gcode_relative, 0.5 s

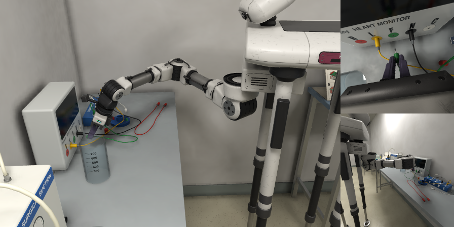R 821 128 75, 49 12 -86, 28 -96 2, 11. Base. Camera 254 1060 688, 21 -87 -45, -97 -23 -2

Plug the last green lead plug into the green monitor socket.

G91 G1 X16.3 Y4.7 Z-6.3 A0.8 B0.7 C-1.4 S0.2
